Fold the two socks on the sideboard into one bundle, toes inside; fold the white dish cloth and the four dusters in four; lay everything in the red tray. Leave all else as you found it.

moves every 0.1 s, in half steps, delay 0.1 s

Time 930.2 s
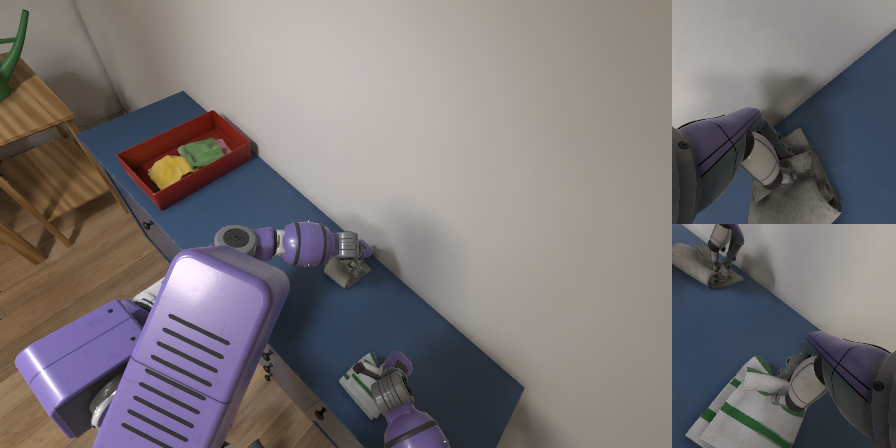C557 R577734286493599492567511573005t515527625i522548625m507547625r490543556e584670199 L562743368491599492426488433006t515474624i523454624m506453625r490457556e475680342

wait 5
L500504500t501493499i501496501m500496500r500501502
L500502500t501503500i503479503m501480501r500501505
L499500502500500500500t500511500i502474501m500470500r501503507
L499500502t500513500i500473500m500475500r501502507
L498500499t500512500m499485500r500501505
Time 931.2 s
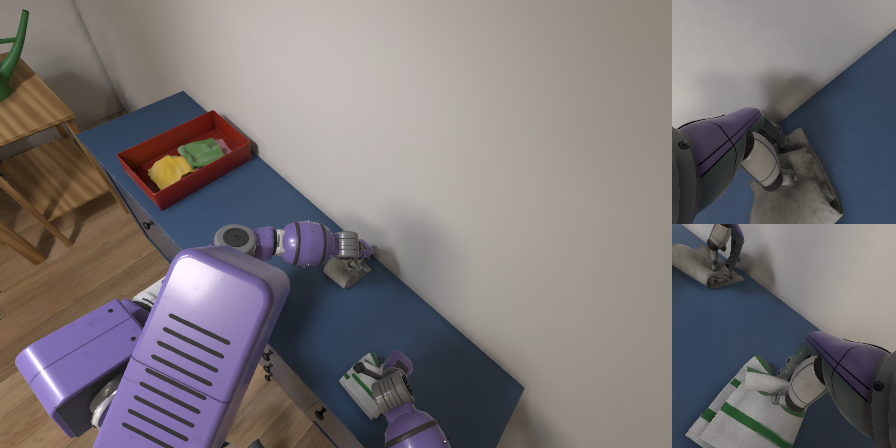C557 R577734286493599492567511573005t515527625i522548625m507547625r490543556e584670199 L562743368491599492426488433039t515482624i525429626m507426625r490460563e475679342

L498498499t501509500m500495500r500500503
L498496499499500502500
L500496500r500500501
L500496500t500501500
Lt500499500
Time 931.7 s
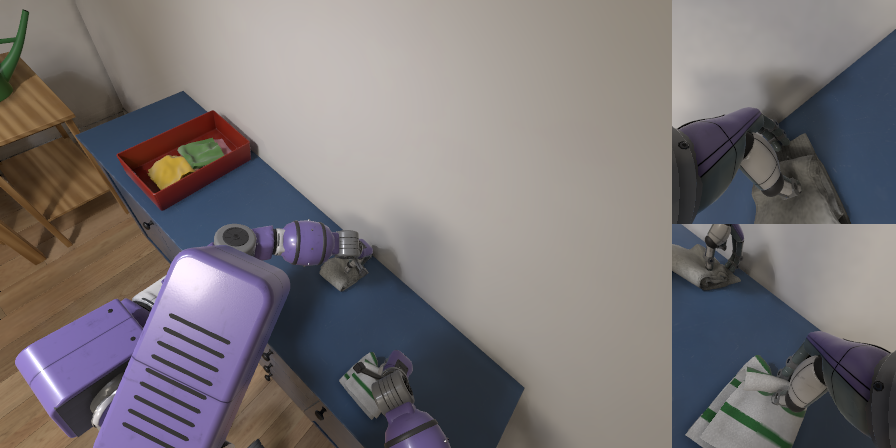C557 R577734286493599492567511573005t515527625i522548625m507547625r490543556e584670199 L562742368490599491427487434054t515490624i524421626m506421625r490460566e475679342

L498496499
L498496499t500498500
L500496500t500498500
L500496500t500497500
L500496500499500502500
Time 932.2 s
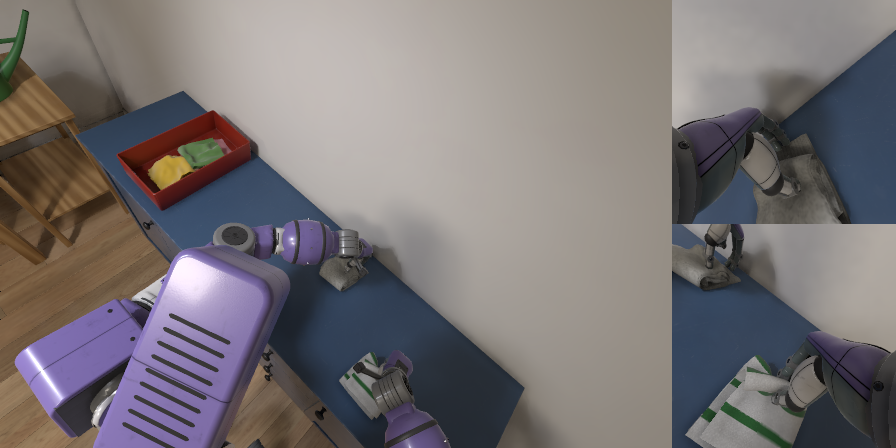C557 R577734286493599492567511573005t515527625i522548625m507547625r490543556e584670199 L562741368490599491426487434052t515487624i524421626m506421625r490460566e475678343

hold
hold
hold
hold
L498490499501500498500t500499500i499502500m500501500
L495482496503498497500t500494499i499504499m500503499r500500499
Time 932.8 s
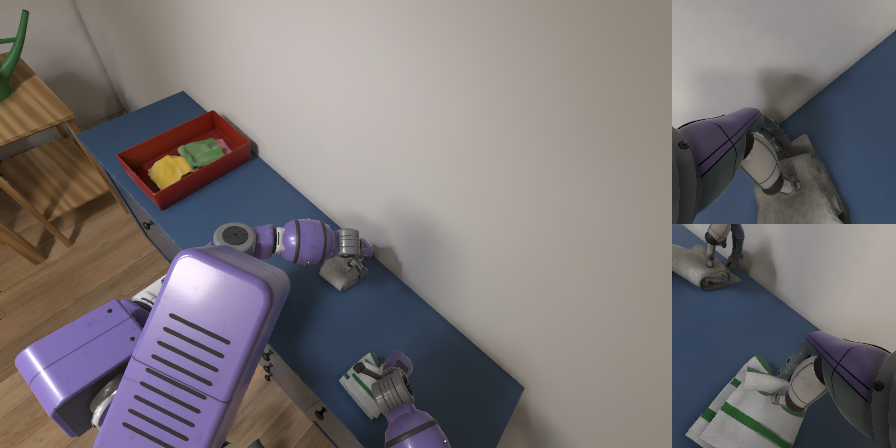C557 R577734286493599492567511573005t515527625i522548625m507547625r490543556e584670199 L562741368490599490427486434050t515486624i524421626m506421625r490460566e475678343

L495478496504498495500t500498500i500502500m500502500r500499500
L495478496504498495500t500497500i500502500m500502500r500499500
L494478498503498497500t499501500i500499500r500500501
L495480496503498497500
L489490491504498495500
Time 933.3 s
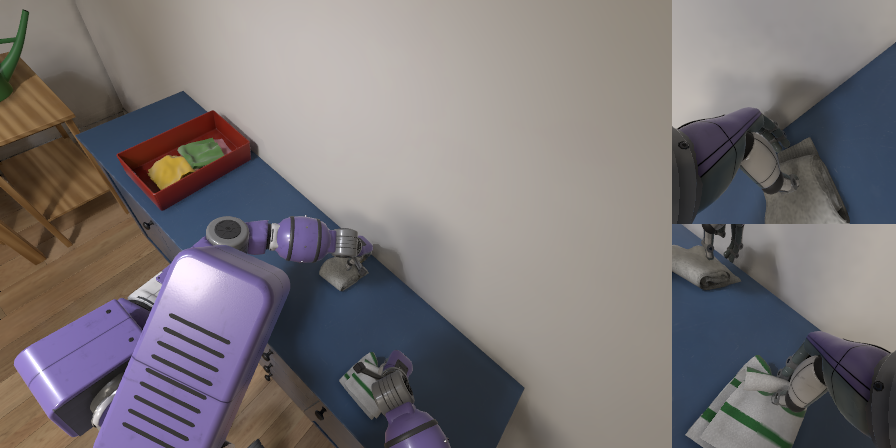C557 R577734286493599492567511573005t515527625i522548625m507547625r490543556e584670199 L560735367493600494427491432044t515483624i523424625m506424625r490459566e471676345

L483496486505498494500m500499500e474496515
L479500484505498494500
L480498483505498494500
L480502480505496494500
L483502483505496494500
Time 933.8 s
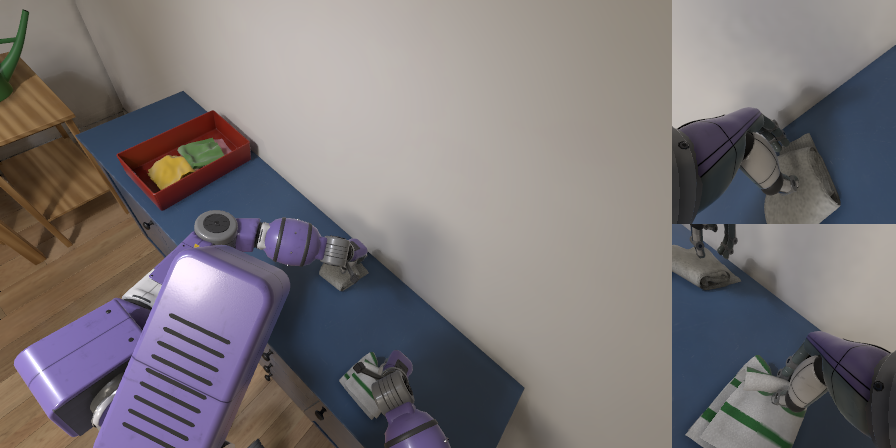C557 R577734286493599492567511574005t515527625i522548625m507547625r490543556e584670199 L556733363500600500429500430046t515484624i523423625m506423625r490460566e463676349

L488508490
L495514496
L500518500
L500518500
L498518499
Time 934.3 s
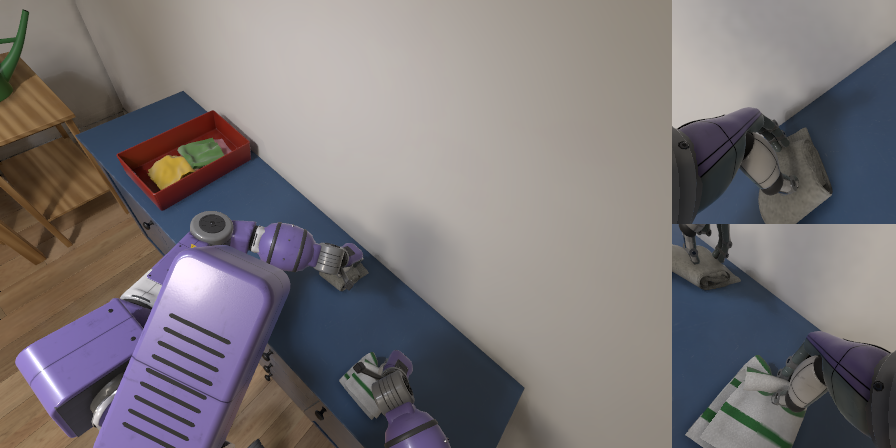C557 R577734286493599492567511573005t515527625i522548625m507547625r490543556e584670199 L554737362501600501430501429046t515484624i523423625m506423625r490460566e461678349

L500516497
L500516500
L500516500
L498514499
L498512499t500500501
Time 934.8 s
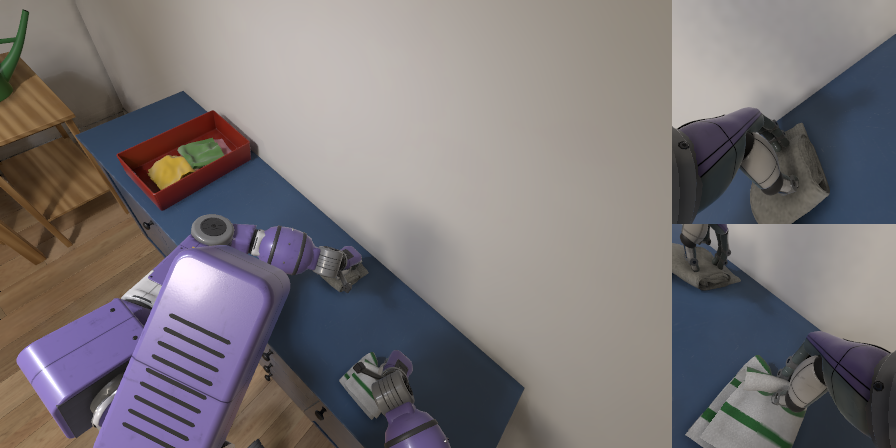C557 R577734286493599492567511573005t515527625i522548625m507547625r490543556e584670199 L554741361501600501430501429046t515484624i523423625m506423625r490460566e461681349

L500510500
L500510500t501500501
L500512500
L500512500m500501500e500498500
hold
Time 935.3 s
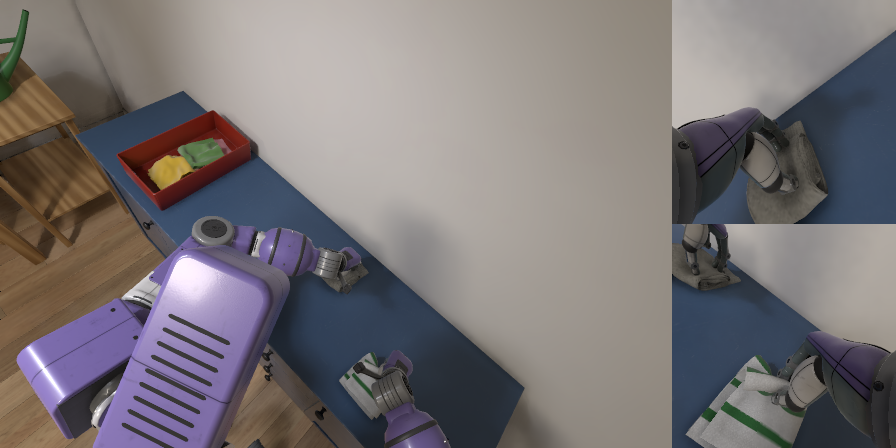C557 R577734286493599492567511573005t515527625i522548625m507547625r490543556e584670199 L554742361501600501430501429045t514483625i523423625m506423625r490460566e461682348

Lt502500500
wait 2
Li501500500
Lt503500500m500500501
hold
L498508499
hold
Lt503499500
Lm499499500
Li499500500
hold
Lt502500500
Lt501495500i500505500m501505500
Lt500495500
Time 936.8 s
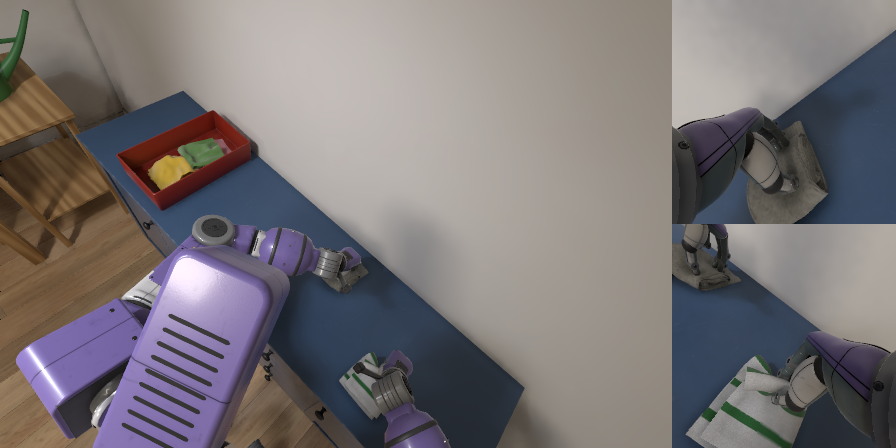C557 R577734286493599492567511573005t515527625i522548625m507547625r490543556e584670199 L554742361501600501429501429045t515483624i523423625m506423625r490460566e461681348

Lm500505500
Lt500496500i500505500m500505500
L499508502i500505500m500505500
Lt501495500i500505500m500505500
Li500505500m500506500
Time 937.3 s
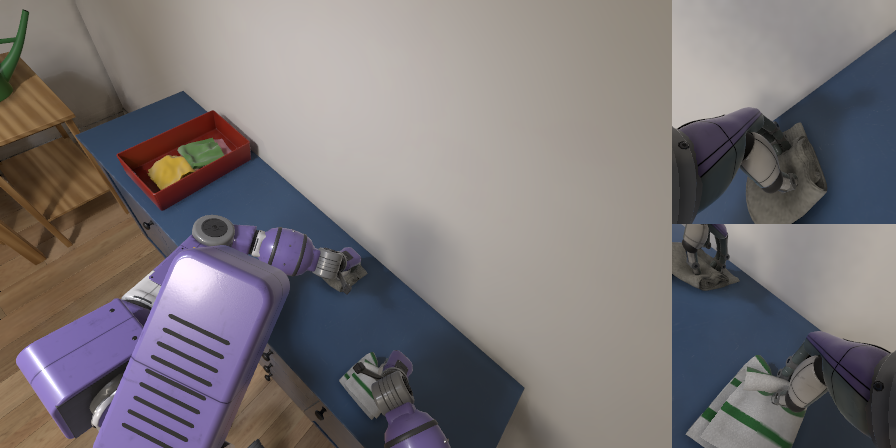C557 R577734286493599492567511573005t515527625i522548625m507547625r490543556e584670199 L554742361501600501430501429036t514481624i524430625m506429626r490460566e461681348

Li500505500m500506500
Lt501499500i500506500m500506500
Li500506500m500506500
Li500506500m500507499
Li500507500m500507499
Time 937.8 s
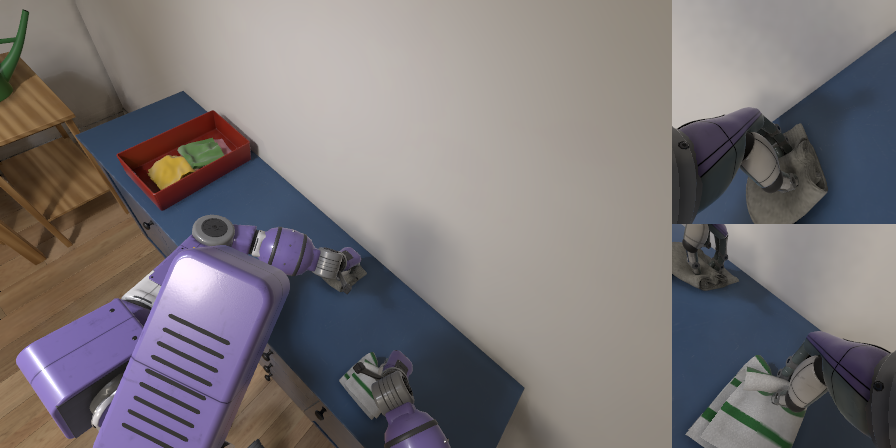C557 R577734286493599492567511573005t515527625i522548625m507547625r490543556e584670199 L554742361501600501430501429030t515482625i524438626m507435626r490460566e461681348

Li500507499m500507499
Li500508499m500507499
Li500508499m500507499
Lm499507500
Li499507499m499507499
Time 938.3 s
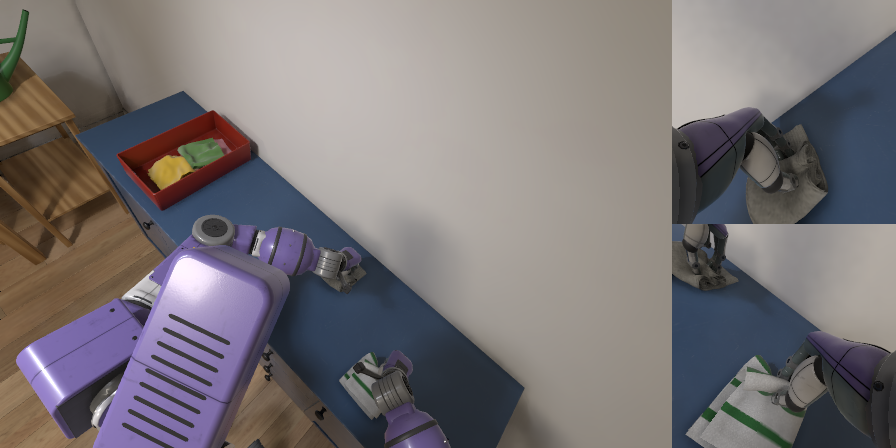C557 R577734286493599492567511573005t515527625i522548625m507547625r490543556e584670199 L554742361501600501430502429024t515482625i525446626m507441626r490460566e461681348

Li499507499m499502499
Lt500494499i499503499m500503498
Lt501489499i498503499m500505498r500500499
Lt501484497i498503498m500508497r500500497
Lt501485498
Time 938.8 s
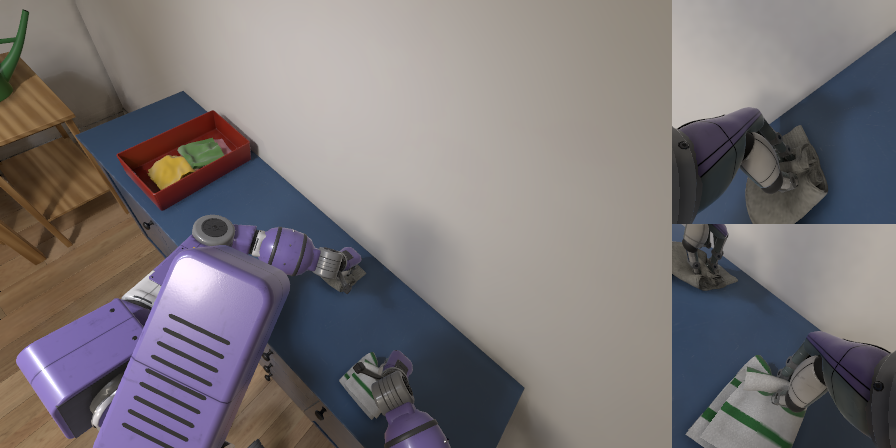C557 R577734286493599492567511573005t515527625i522548625m507547625r490543556e584670199 L554742361501600501430502429017t515480624i523452625m506445625r490460566e461681348

Lt501486498i499504499m499507498r500500497
Li500503499r500500497
Lt501488498m499506498r500500497
Lt501488498i499505498m500507498r500500497
Lt501487498i499506498r500500497
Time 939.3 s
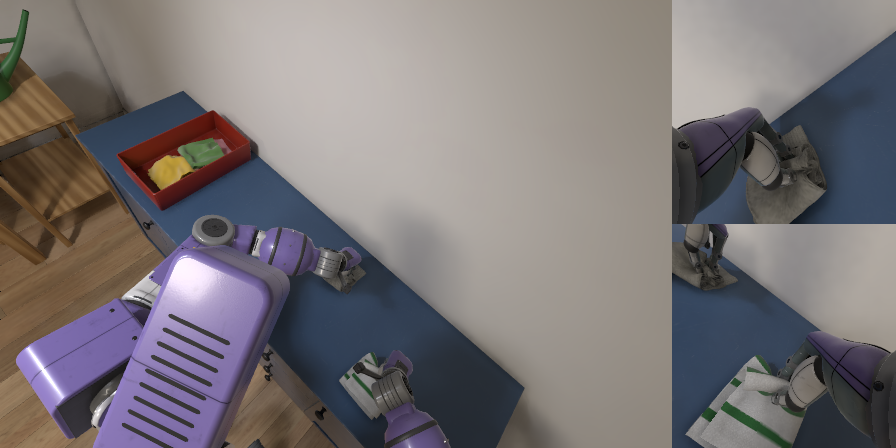C557 R577734286493599492567511573005t515527625i522548625m507547625r490543556e584670199 L554742361501600501430502429010t515475624i524452625m506448625r490460561e461681348

Lm500508498
Lt501487497m499508497r500499497
Lt501486497m499508497
hold
Lr500499499
hold
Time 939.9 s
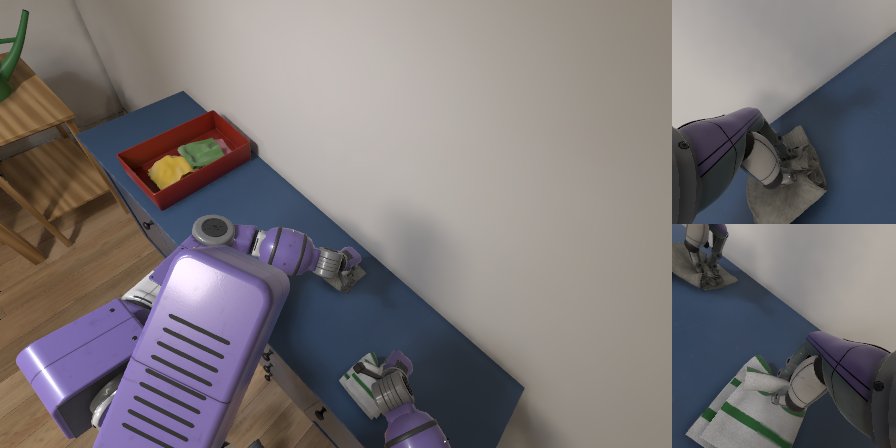C557 R577734286493599492567511573005t515527625i522548625m507547625r490543556e584670199 L554742361502600501430502429008t515475625i524454624m507449626r490458556e461681348

Lr500498499
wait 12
Lt502478494i497507497m498511494r500501501
Lt503469490i495511495m498515492
Lt503468489i495512494m499516491
Lm500514492
Lt503468488i495513494m499514492r500499499
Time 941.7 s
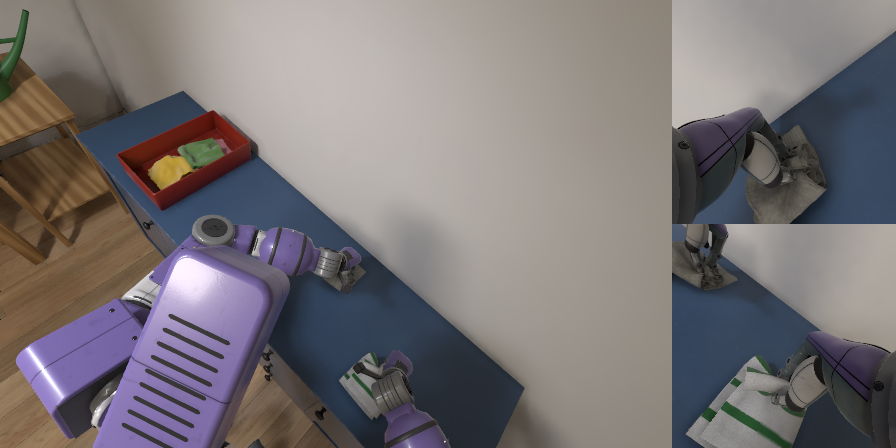C557 R577734286493599492567511573005t515527625i522548625m507547625r490543556e584670199 L554742361501600501430502429005t515473625i522453625m505452625r490457556e461681348

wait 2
Lt503468488m498514492
hold
Li494512494
L498508499
L498506499
L498504499
L498504499
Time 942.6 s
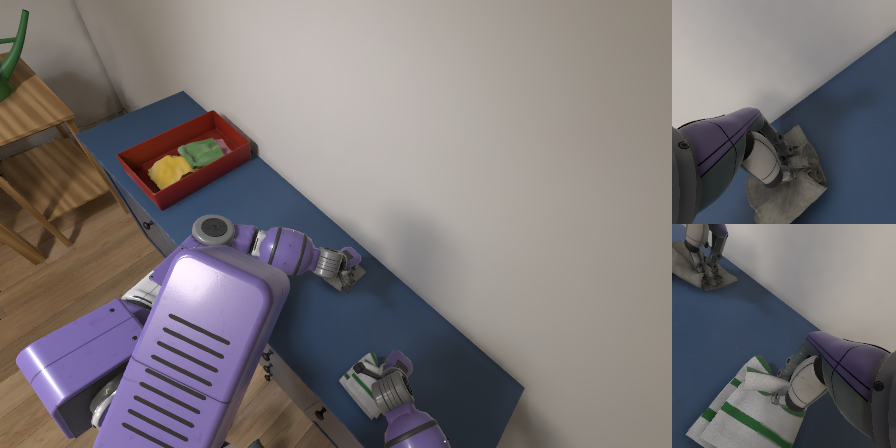C557 R577734286493599492567511573005t515527625i522548625m507547625r490543556e584670199 L554742361501600501430501429005t516473625i526454624m506452625r490456555e461681348

L498502499
L498500499
L500498500
L500498500
L500496500
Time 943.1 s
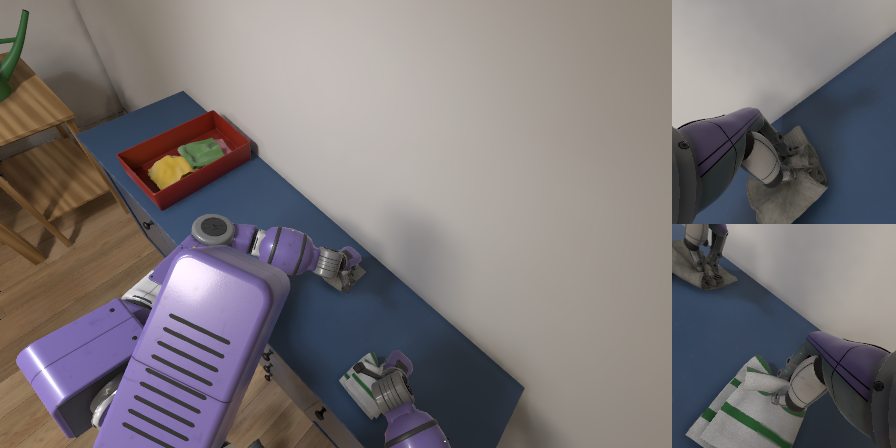C557 R577734286493599492567511573005t515527625i522548625m507547625r490543556e584670199 L554741361501600501430501429004t516472625i526453624m506453625r490456555e461680349

L497494500
L498490499
L500488500
L500488500
L498488499
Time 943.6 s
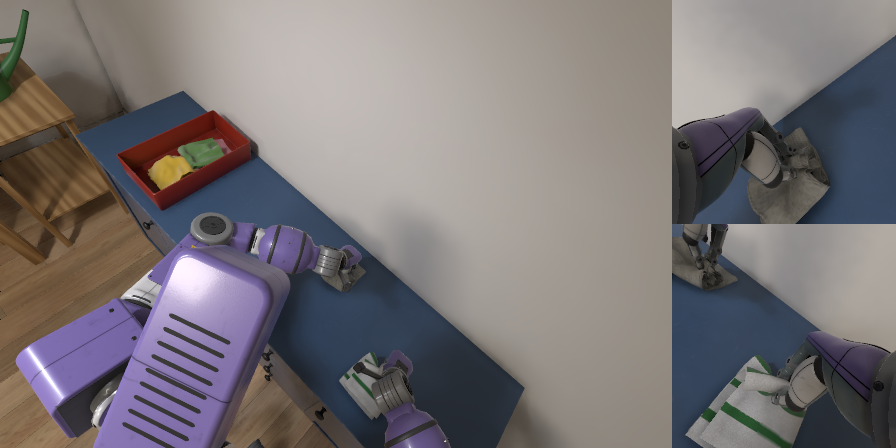C557 R577734286493599492567511573005t515527625i522548625m507547625r490543556e584670199 L554739361501600501430501429004t516472625i526453625m506453625r490456555e461679349

L498488499
L500488500
L500488500
hold
hold
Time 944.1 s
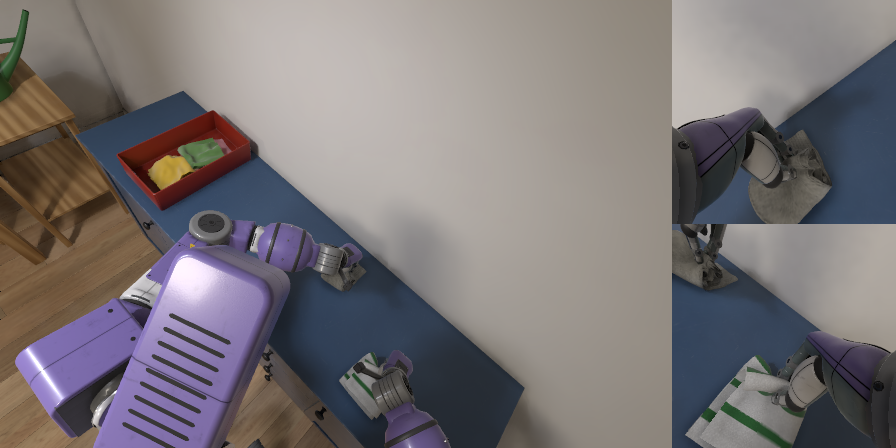C557 R577734286493599492567511573005t515527625i522548625m507547625r490543556e584670199 L554736361501600501430501429004t516472625i526453625m506453625r490456555e460678350

L500500500
hold
L500498500
R497492497 L502490501501500498500
R492486493 L503482503
R491482492 L503478503
R494482492 L503478503501500498500
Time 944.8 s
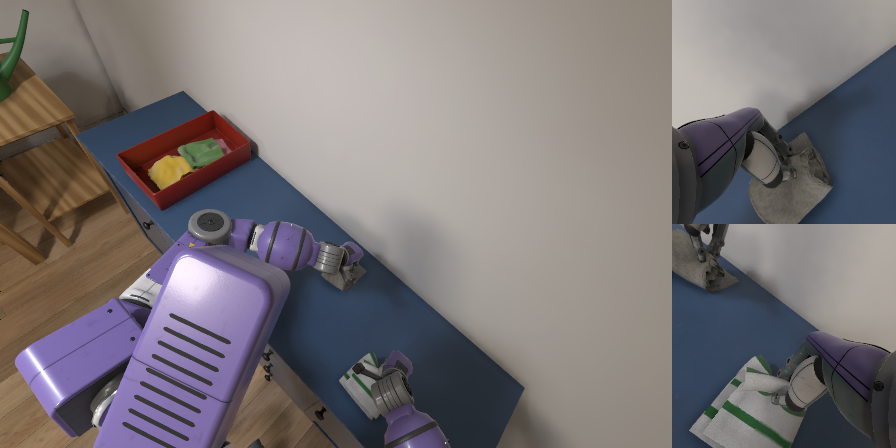C557 R576732285493599492567511574005t515527625i522548625m507547625r490543556e584669198 L554732361502600501430502429004t516472625i526453625m506453625r490456555e460677350

R494482492 L505478504
R491482492 L505478504503500500500
R492482493 L503478503
R492482493 L503478503e500484503
R494482492 L505478504501500498500e503484503
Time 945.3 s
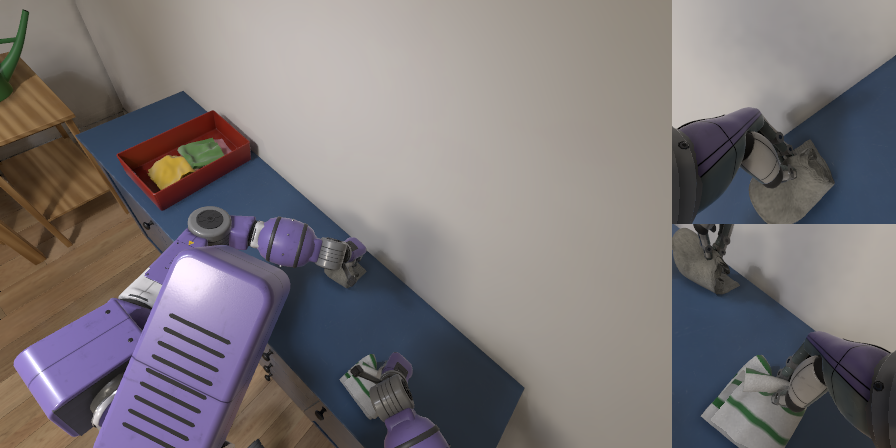C557 R574727283493599492567511574005t515527625i522548625m507547625r490543556e584668197 L555727362502600503430504429004t516472625i526453625m506453625r490456555e461675350

R494482492 L503478503e500488503
R491482492 L503478503e502488501
R491482492 L505476504501500498500
R492482493 L506476502
R494482495 L506476502503500497500
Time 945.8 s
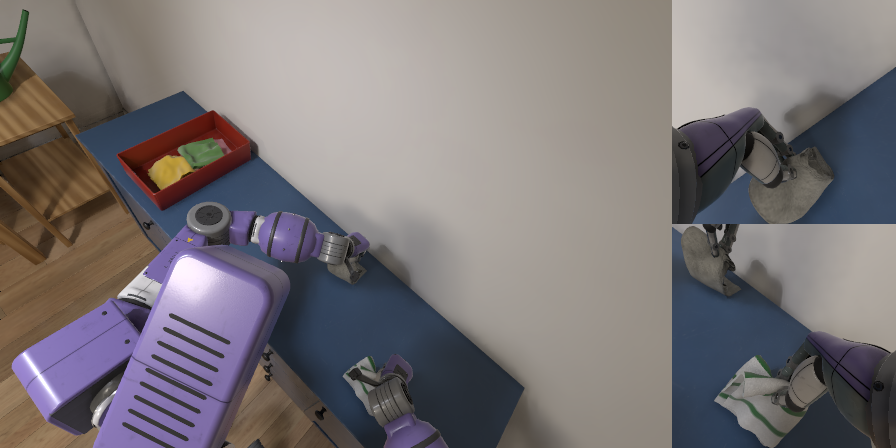C557 R572722281493599492567511574005t515527625i522548625m507547625r490543556e583666195 L556721363504600504430505429004t516472625i526453625m506453625r490456555e461671351

R495480496 L506472505
R494480495 L505472504503498497500
R494482495 L506472502503498497500
R494482495 L506476502503500497500
R494480498 L507474504503500497500
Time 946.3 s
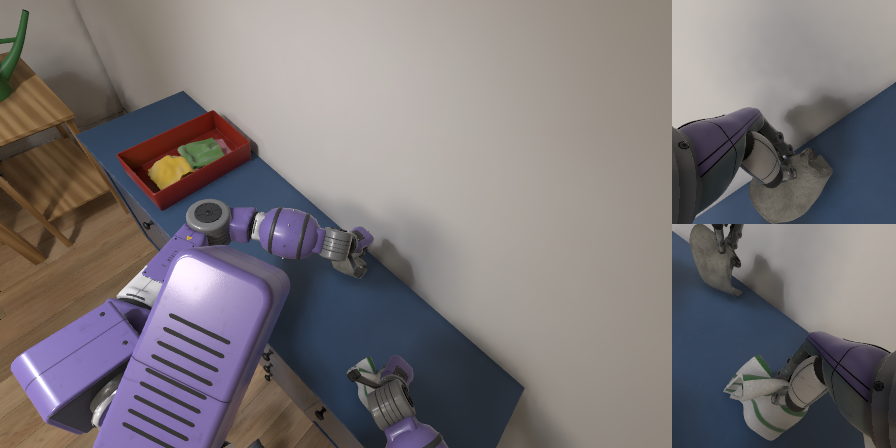C557 R571717280493599492567511573005t515527625i522548625m507547625r490543556e583664194 L558713364506600506431509429004t516472625i526453625m506453625r490456555e462668351

R493480496 L507472504503500497500
R493482496 L507472504504500498500
R494482495 L505474504504498498500
R494482495 L505474504503498497500
R495480496e500486497 L507472504503500497500e502480501
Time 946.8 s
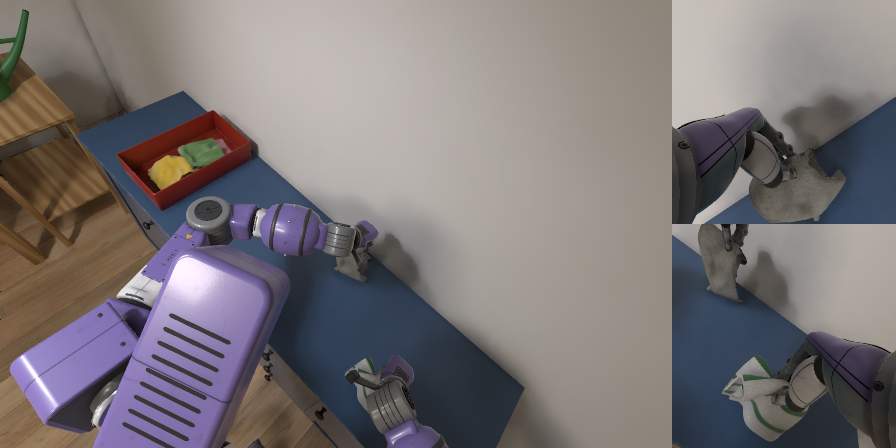C557 R569712278493599492567511573005t515527625i522548625m507547625r490543556e583663193 L559706365509599509431513428004t516472624i526453625m506453625r490456555e463666351

R496472499 L504466501503500497500
R496464502 L501458498
R496462505 L501454498501498498500
R498462506 L503456497503498497500
R499462504 L503454497503498497500
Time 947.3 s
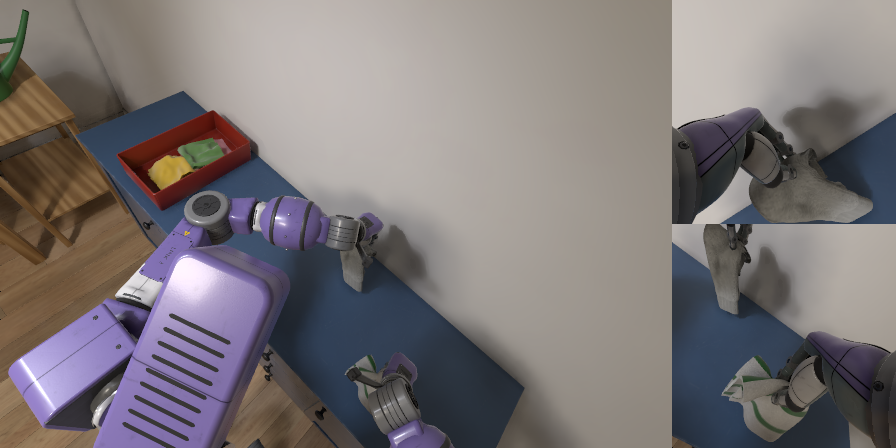C557 R568702279493599492567511573005t515527625i522548625m507547625r490543556e584658194 L561694365511599511432516428004t516472624i526453625m506453625r490456555e463660351

R497462503 L501454498
R497462503500498500500 L503454497503498500500
R496462505 L503454497504498498500
R496462505 L503454497
R498462506 L501454498501498498500e500472497
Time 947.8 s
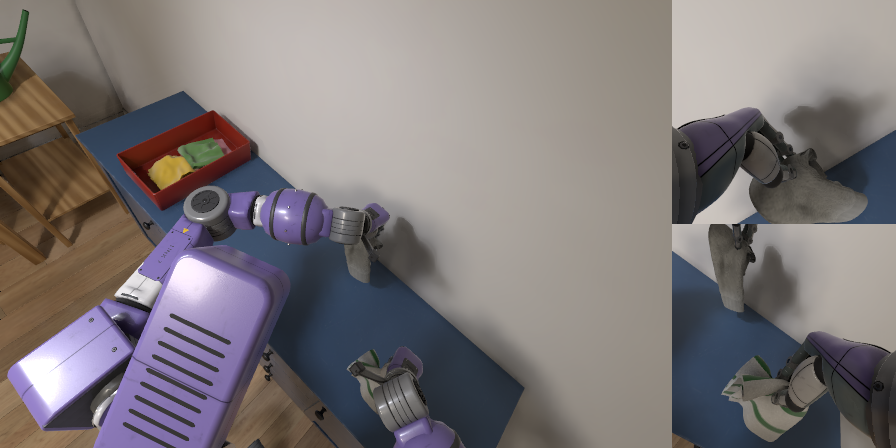C557 R567693280493599492566511574005t515527625i522548625m507547625r490543556e584656196 L561683365512598514434519427004t516472624i526453625m506453626r490456555e465655350

R499462504e501476508 L501454498503498497500
R497464503e500476506 L503458497
R499478502e500492506 L501474498
Re500498503 L500494500
L500498500
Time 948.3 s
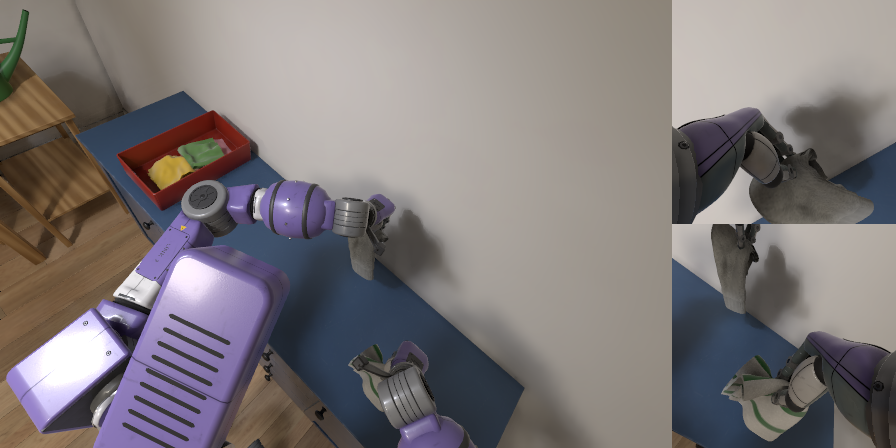C557 R566685280493599492566511574005t515527625i522548625m507547625r490543556e584651198 L562674364514598515435520427004t516472624i526453625m506453626r490456555e466649350

hold
hold
hold
hold
hold
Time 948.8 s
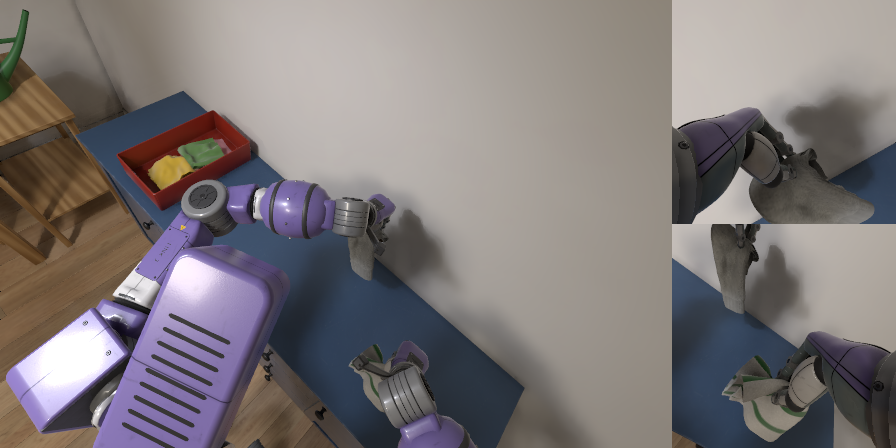C557 R567685280493599492566511574005t515527625i522548625m507547625r490543556e584651198 L562673364514598515435520427004t516472624i526453625m506453626r490456555e465649349

hold
hold
hold
hold
hold
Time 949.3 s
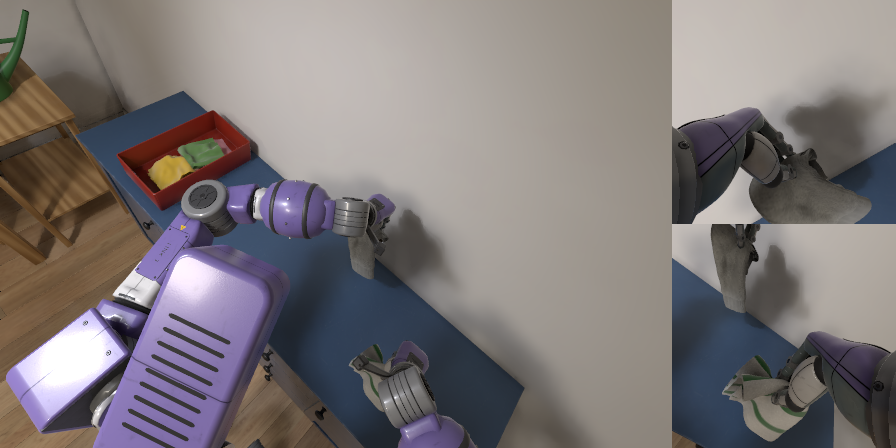C557 R567685280493599492566511574005t515527625i522548625m507547625r490543556e584651198 L562673364514598515435520427004t516472624i526453625m506453626r490456555e465649349

hold
hold
hold
hold
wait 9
L502490501503500497500
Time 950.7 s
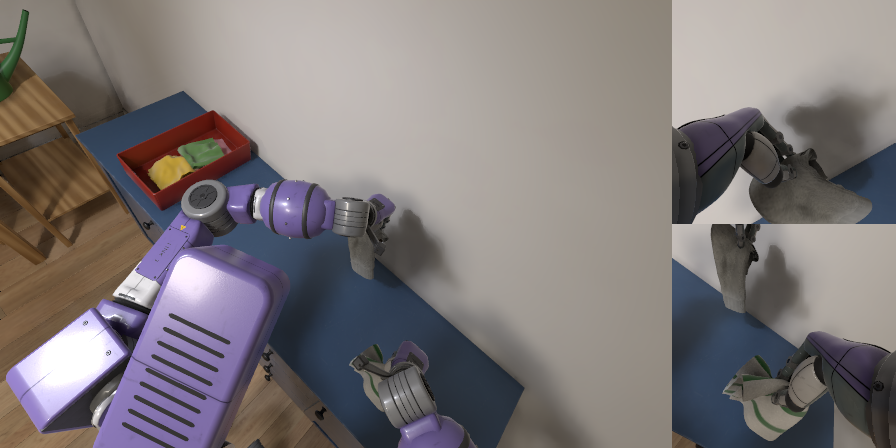C557 R567685280493599492566511574005t515527625i522548625m507547625r490543556e584651198 L562673364514598515435520427004t516472624i526453625m506453626r490456555e465649349

L503480503507500495500
L503476503508500494500
L503478503507500492500
L502478504507500492500
L502480504507500495500m498514491
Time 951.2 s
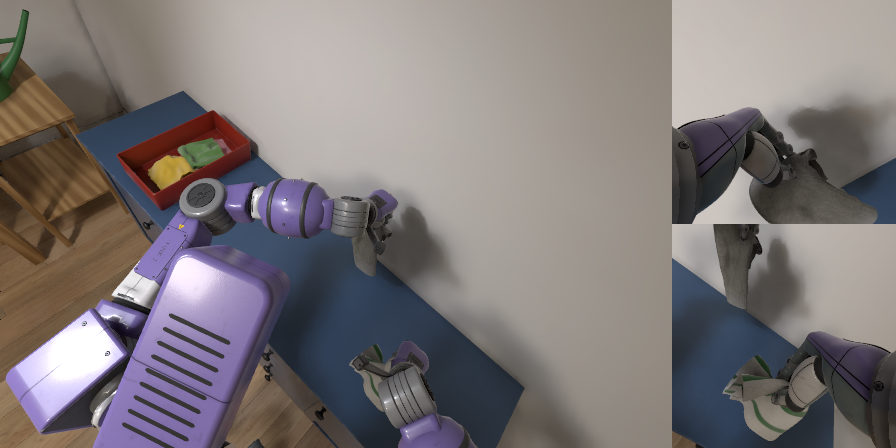C557 R567685280493599492566511574005t515527625i522548625m507547625r490543556e584651198 L562668365519596520436528428004t516472624i526453625m506453626r490456555e465648350

L502488501
L501496498501500498500
hold
hold
hold
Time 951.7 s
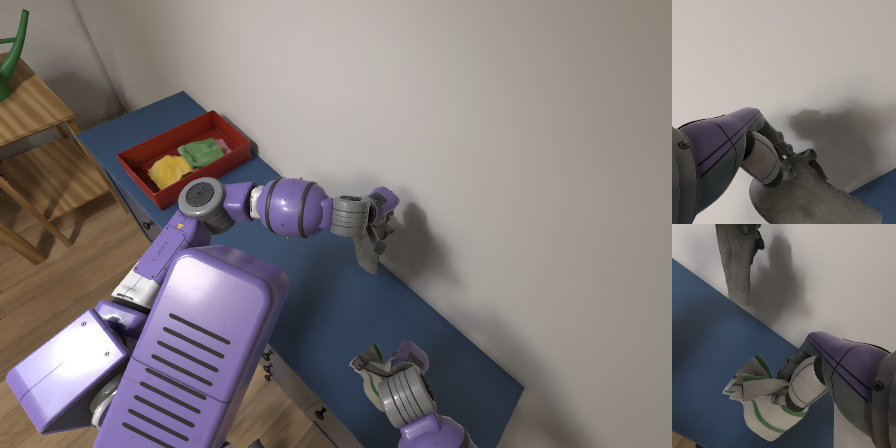C557 R567685280493599492566511574005t515527625i522548625m507547625r490543556e584651198 L563666365521595523436531429004t516471624i526453625m506453626r490456555e465647350

hold
B500501500
B500503500
B500505500
B500507500
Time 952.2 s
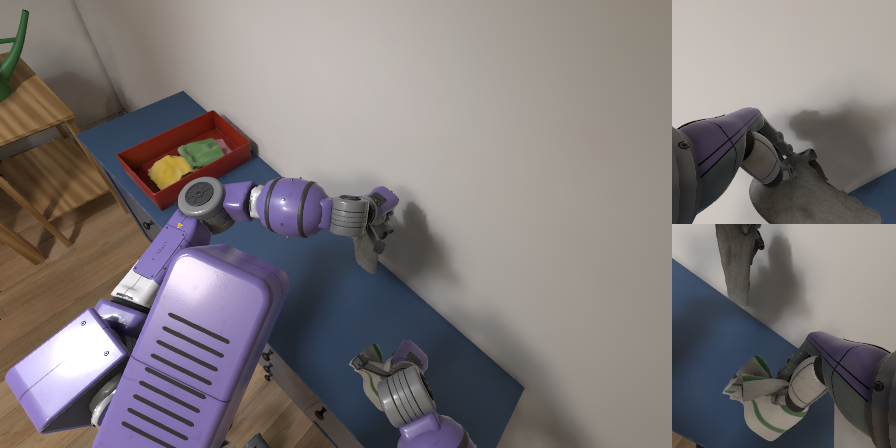C557 R566685281493599492566511574005t515527625i522548625m507547625r490543556e583651199 L562666366520595523436531429004t516471624i526453625m506453626r490456555e464647350

B500509500
B500511500
B500513500
B500515500
B500517500
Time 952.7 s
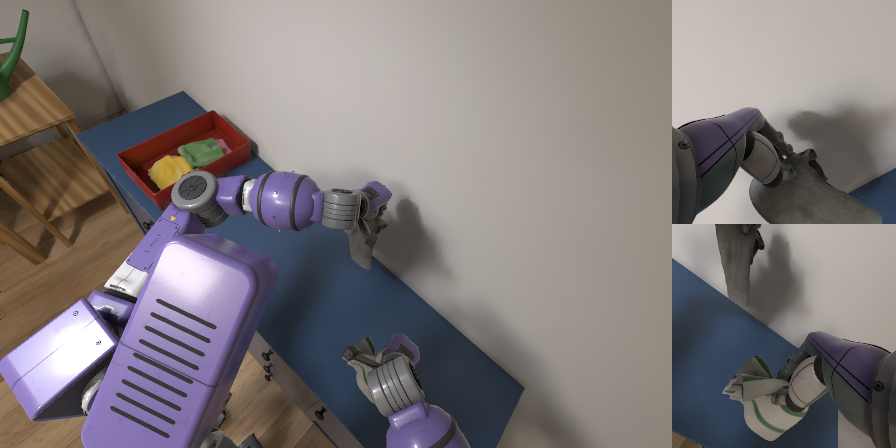C557 R562685285493599492566511574005t515527625i522548625m507547625r490543556e580651202 L558666370520595523436531429004t516471624i526453625m506453626r490456555e460647353

B500519500
B500520499
B500522499
B500524500
B501525500
